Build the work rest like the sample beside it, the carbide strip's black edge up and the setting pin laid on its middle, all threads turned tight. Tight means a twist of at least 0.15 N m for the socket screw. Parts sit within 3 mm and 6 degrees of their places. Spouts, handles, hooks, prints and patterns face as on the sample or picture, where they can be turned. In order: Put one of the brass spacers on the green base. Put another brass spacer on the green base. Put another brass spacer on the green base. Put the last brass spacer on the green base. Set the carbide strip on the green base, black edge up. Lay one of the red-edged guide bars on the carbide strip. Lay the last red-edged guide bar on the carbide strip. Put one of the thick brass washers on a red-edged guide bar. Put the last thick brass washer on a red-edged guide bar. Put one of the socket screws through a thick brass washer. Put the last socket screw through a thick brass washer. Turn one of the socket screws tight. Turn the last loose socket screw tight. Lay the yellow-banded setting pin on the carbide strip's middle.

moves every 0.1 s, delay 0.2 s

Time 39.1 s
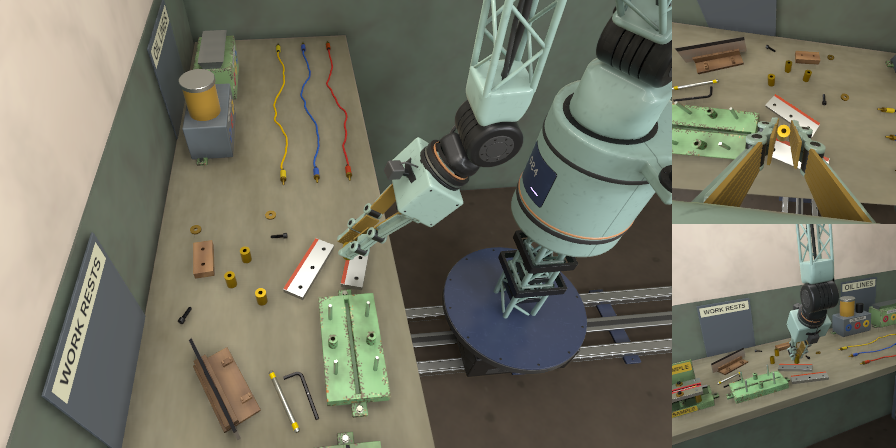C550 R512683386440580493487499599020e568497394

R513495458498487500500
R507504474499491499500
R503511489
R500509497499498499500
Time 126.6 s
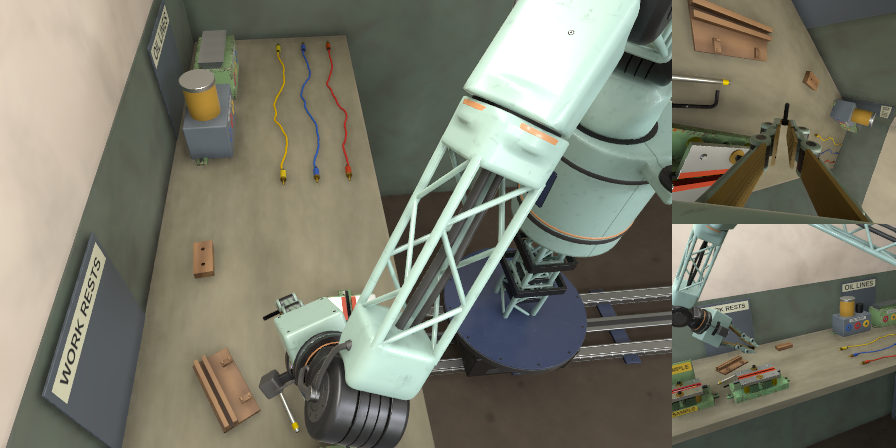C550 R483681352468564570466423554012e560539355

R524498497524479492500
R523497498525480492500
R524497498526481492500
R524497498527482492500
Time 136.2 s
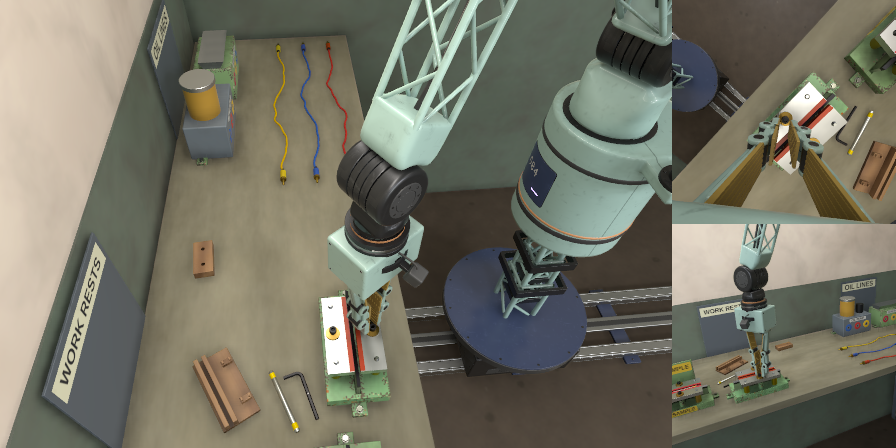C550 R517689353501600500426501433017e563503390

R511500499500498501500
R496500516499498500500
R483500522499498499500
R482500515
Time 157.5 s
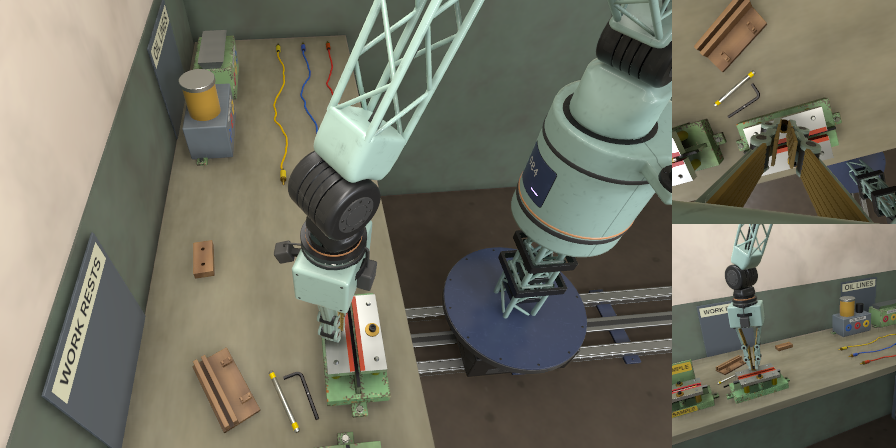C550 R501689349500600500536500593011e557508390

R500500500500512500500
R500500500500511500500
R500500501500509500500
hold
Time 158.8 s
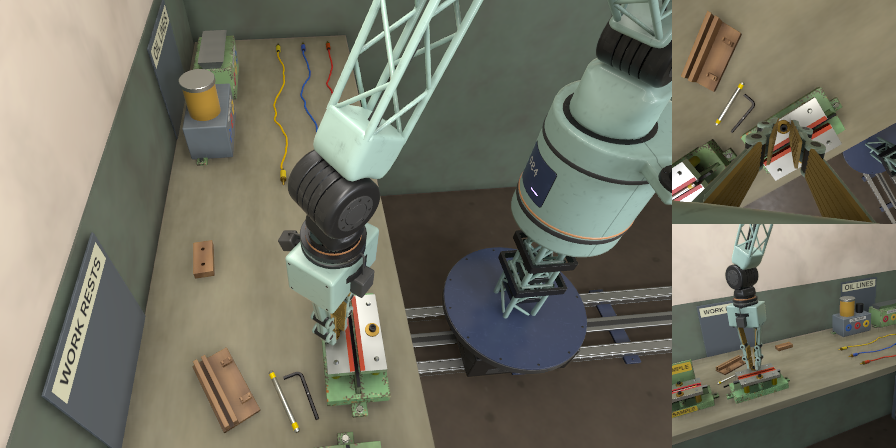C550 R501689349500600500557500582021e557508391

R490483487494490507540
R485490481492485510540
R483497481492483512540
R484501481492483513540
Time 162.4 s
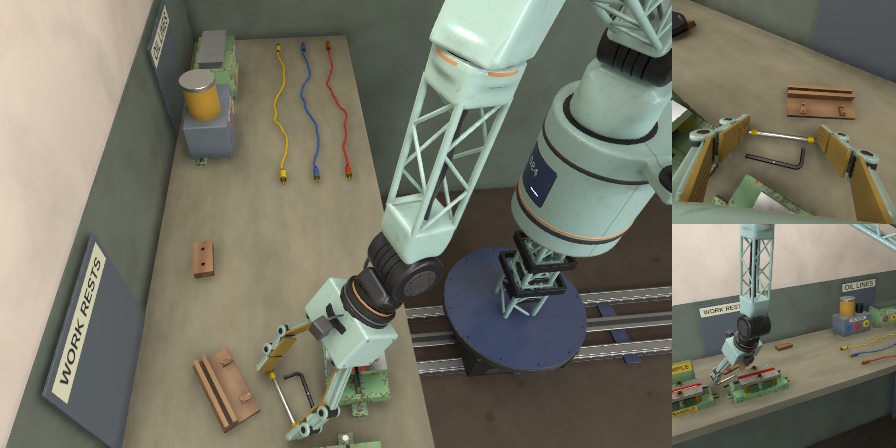C550 R479707325443577470453500588119e552528372

hold
hold
R500493500
R501484501500501500500
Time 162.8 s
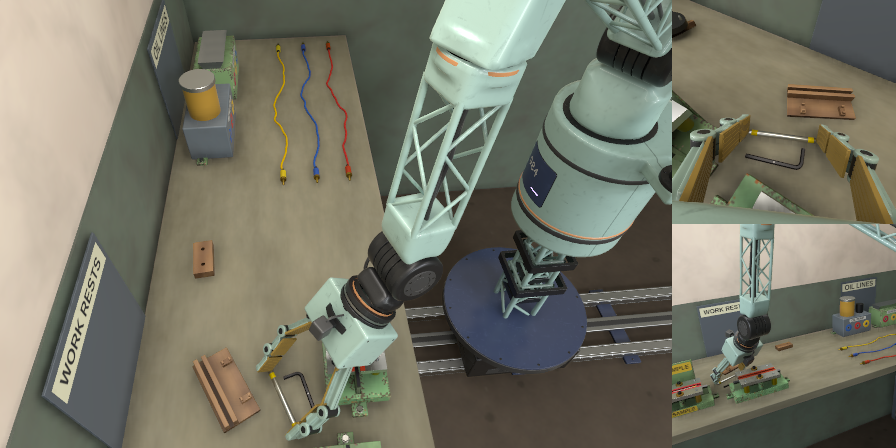C550 R479707325443577470453500588119e552528372

R509472508500503500500
R518466515499506500500
R528466523499509500500
R533471527499511500500
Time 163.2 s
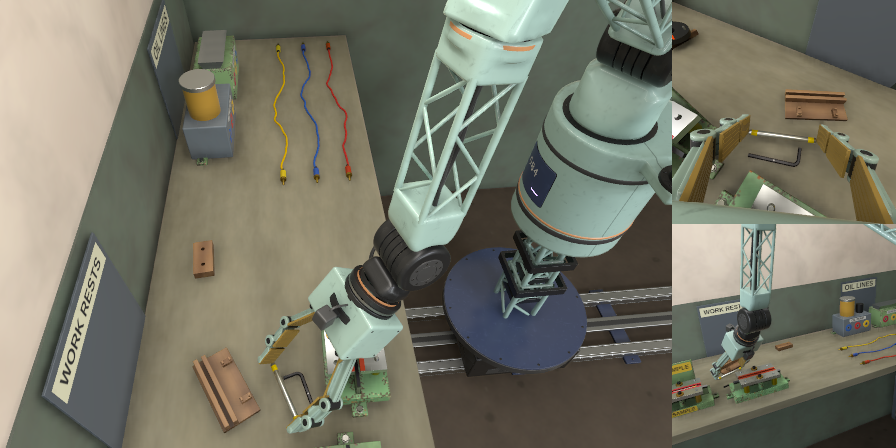C550 R483696328442576471457501590119e557519375

R535473529500513500500
R535474530500514500500
R536475530501513500500
R535480530501512500500
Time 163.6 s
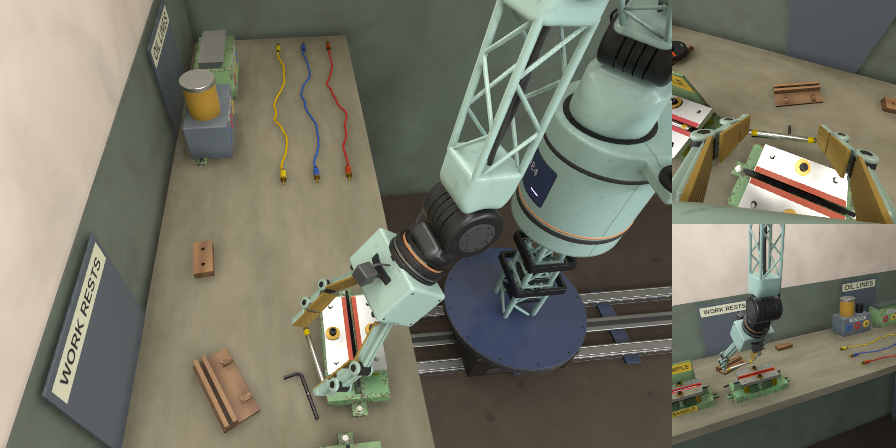C550 R496686338438575478470504595119e567509377

R529498524503511499500
R519516516504509499500
R509524507504506499500
R504519503503504499500
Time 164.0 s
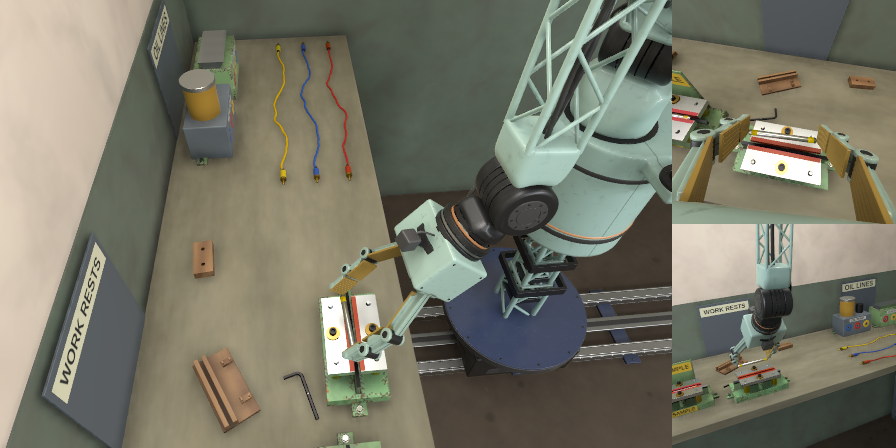C550 R509682349436576489487503599119e578502376

R501510501
hold
hold
hold
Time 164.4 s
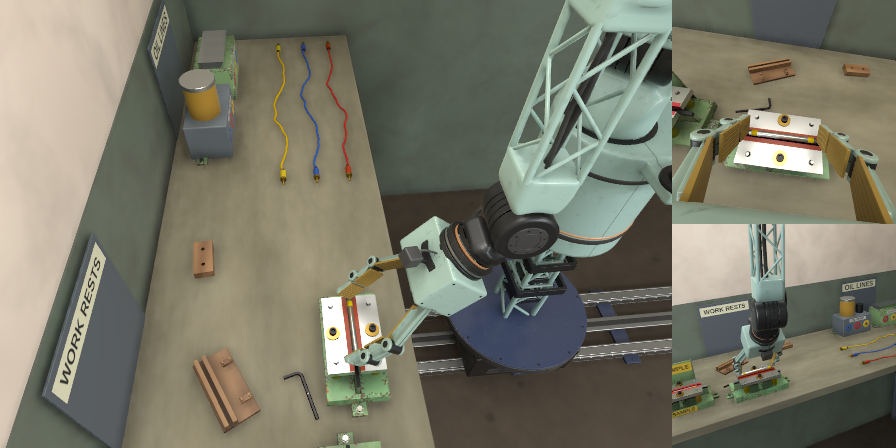C550 R510688350436577494490500600119e577506371

R500502500
R500504500
R500506500499500500500
R500506500
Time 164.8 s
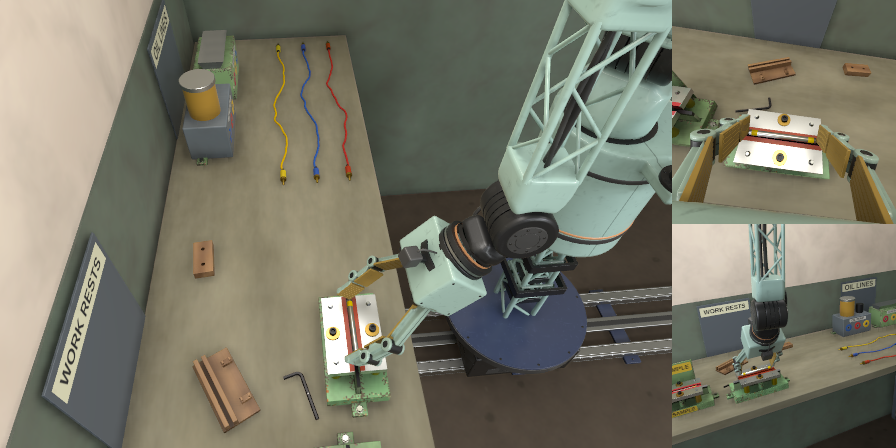C550 R510688350436577494490500600119e577506371

R500506500
R500507500
R500505500
hold
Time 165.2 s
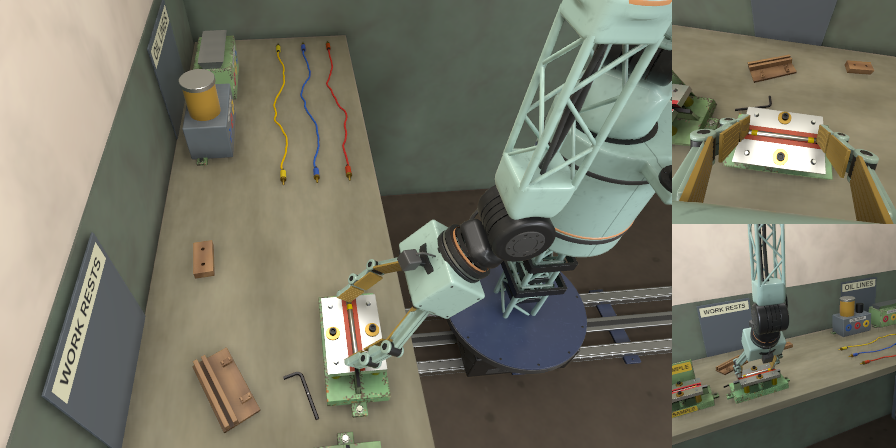C550 R510690350436577493490501600119e576508370

hold
hold
R500500500500499500513
hold
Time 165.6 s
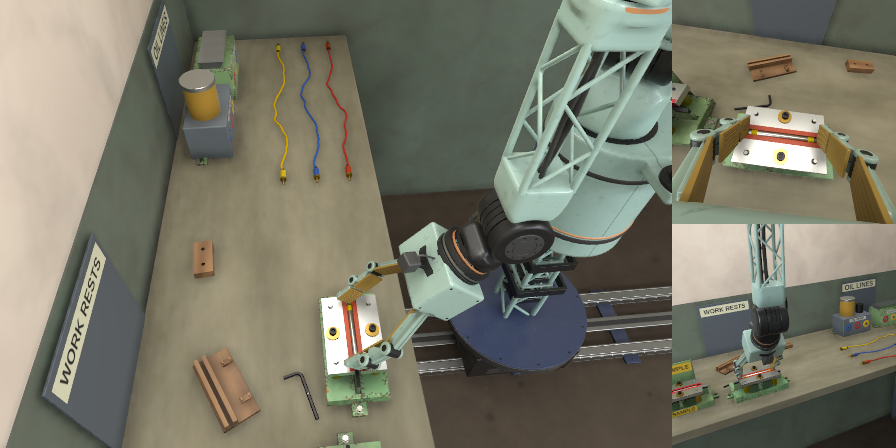C550 R510691350436577493490501600119e575510369

R500500500500500500500
hold
R500499500
R500493500
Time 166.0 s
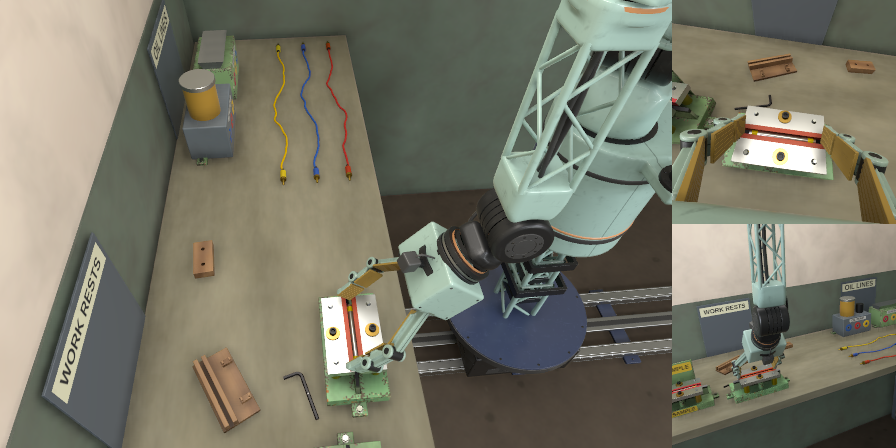C550 R510691350436577493490501599132e575510369

R501485500
R504473500
R507462501
R510455502
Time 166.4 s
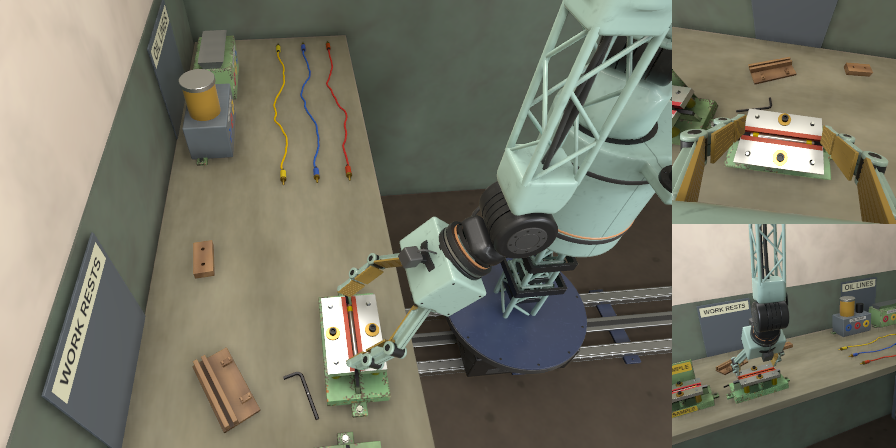C550 R511685350436576493490501599132e578504373

R513454502
R513458501
R511462501
R508473501
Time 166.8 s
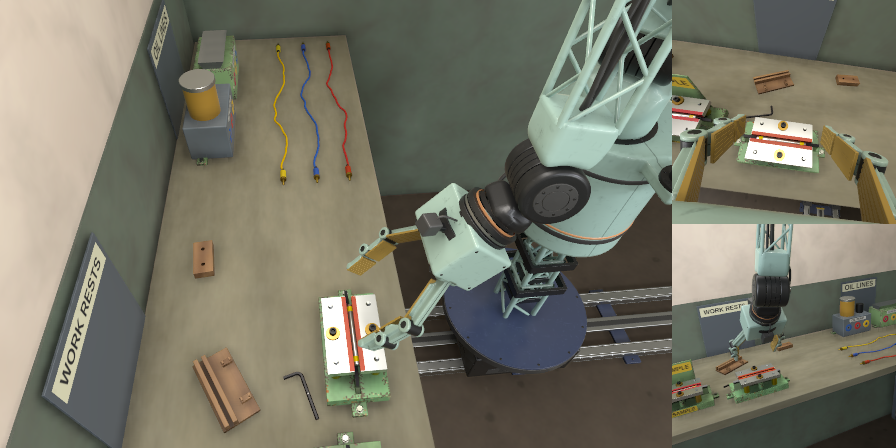C550 R515668351436577492489501599132e588492382

R505484501
R502493500
hold
hold
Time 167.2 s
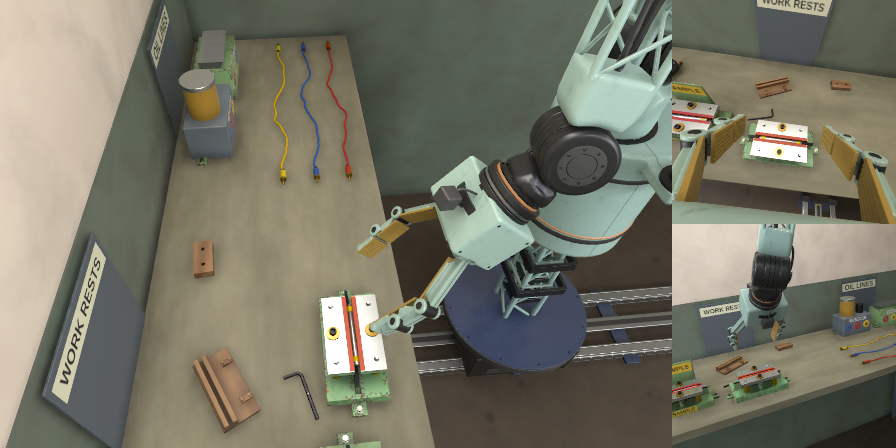C550 R518658351436577492490501599132e597483390

hold
hold
hold
hold
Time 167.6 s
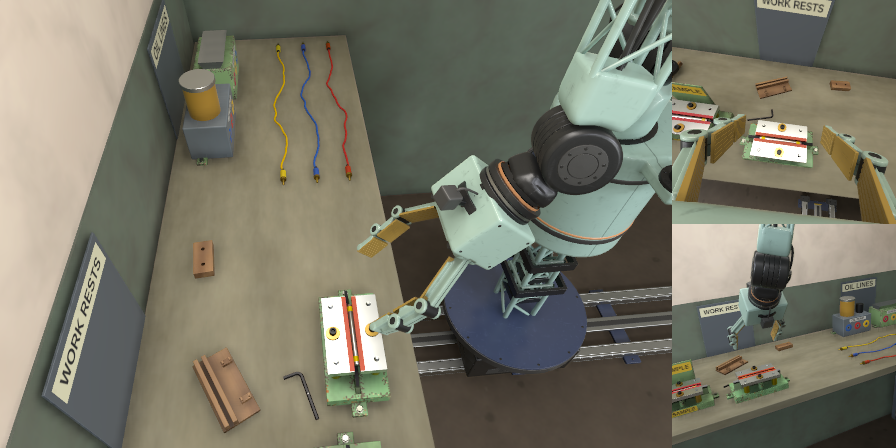C550 R518658351436577493490501599132e598483390

hold
hold
hold
hold
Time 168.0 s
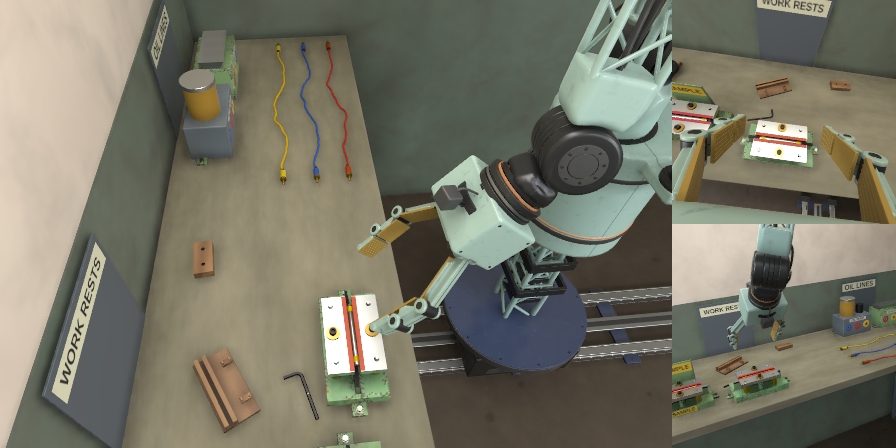C550 R518658351436577493490501599132e598483390

done
